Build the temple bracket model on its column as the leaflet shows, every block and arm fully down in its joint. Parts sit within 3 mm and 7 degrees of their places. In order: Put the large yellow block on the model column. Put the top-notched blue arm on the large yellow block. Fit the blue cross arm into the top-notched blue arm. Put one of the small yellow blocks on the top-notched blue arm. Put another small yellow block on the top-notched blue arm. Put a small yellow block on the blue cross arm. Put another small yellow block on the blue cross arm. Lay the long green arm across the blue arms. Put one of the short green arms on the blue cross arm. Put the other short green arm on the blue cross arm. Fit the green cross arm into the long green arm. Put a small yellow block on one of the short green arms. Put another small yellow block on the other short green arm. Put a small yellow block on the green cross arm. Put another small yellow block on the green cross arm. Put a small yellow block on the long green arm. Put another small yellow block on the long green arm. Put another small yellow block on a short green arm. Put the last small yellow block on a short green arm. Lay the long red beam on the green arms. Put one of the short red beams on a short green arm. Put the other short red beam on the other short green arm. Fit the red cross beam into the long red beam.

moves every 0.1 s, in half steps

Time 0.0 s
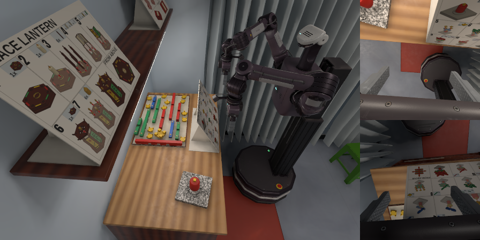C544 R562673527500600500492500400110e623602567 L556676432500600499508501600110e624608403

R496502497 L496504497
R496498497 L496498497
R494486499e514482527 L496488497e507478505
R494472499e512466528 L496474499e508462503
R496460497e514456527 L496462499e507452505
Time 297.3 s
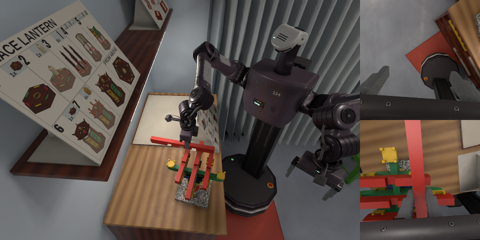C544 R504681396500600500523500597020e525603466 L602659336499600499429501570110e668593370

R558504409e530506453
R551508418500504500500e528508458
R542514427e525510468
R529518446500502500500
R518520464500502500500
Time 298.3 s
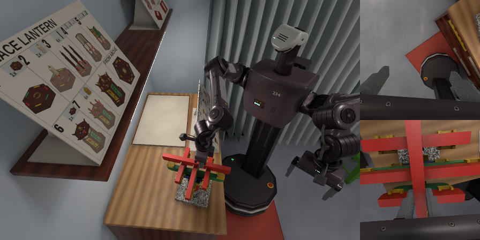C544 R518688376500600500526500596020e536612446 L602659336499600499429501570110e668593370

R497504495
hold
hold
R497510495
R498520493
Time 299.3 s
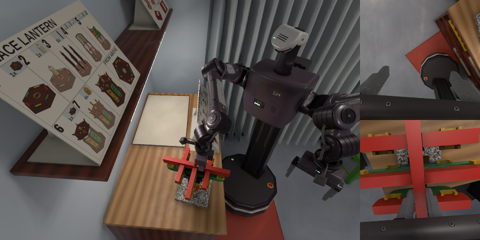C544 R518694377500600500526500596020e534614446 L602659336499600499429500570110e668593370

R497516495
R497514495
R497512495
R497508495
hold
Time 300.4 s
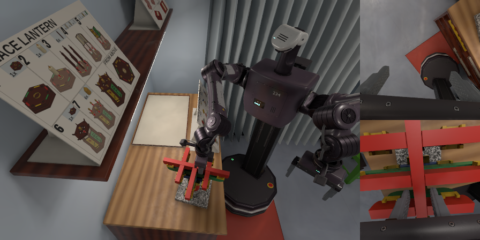C544 R518696376500600500526500597037e533616446 L602659336499600499429500570110e668593370

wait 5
R496504492
hold
hold
hold
R499488496
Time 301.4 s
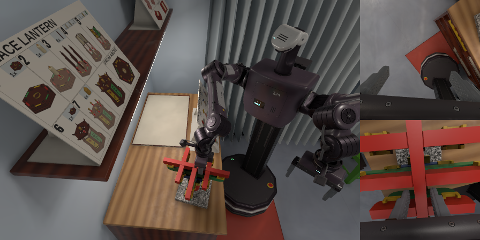C544 R518696376500600500526500597037e534616445 L602659336499600499429500570110e668593370

R499472497
R495454509
R490448526500500500510
R485464556
R479488581500500500517e441454609
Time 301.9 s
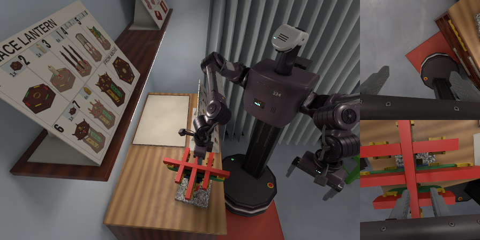C544 R516685384500600500526500597037e531608454 L602659336499600499429500570110e668593370

R478498591e440464617
R479500592503500499523
R479500592
R478500590502500501507
R478500591
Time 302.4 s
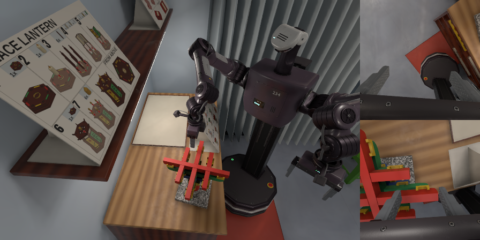C544 R510684411500600500526500597069e519603480 L602659336499600499429500570110e668593370

R479500592501500498505
R481502580e489502610
R483502566e500496592
R489500547e502498574
R494502527e501504557
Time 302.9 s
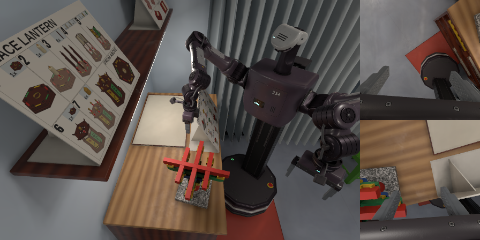C544 R506684432500600500526500597074e516603501 L602659336499600499429501570110e668593370

R494502511
R496502501502500501503
hold
hold
R499502496
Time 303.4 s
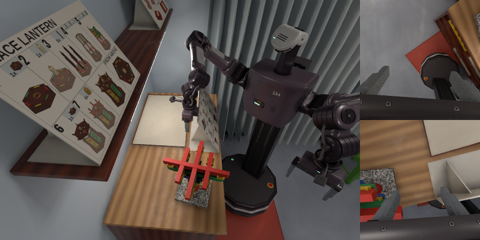C544 R505684434500600500526500597074e516603502 L602659336499600499429500570110e668593370

hold
hold
hold
hold
hold
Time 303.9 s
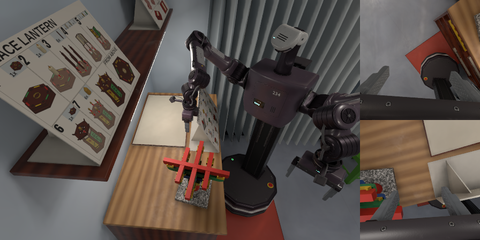C544 R505684434500600500526500597077e516603502 L602659336499600499429500570110e668593370

hold
hold
hold
hold
hold
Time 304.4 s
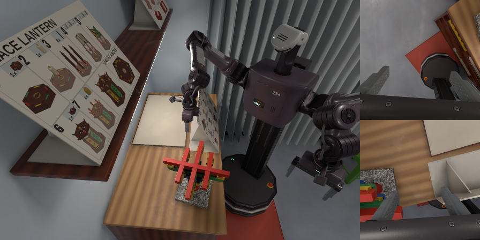C544 R505684434500600500526500597077e516603502 L602659336499600499429500570110e668593370

done
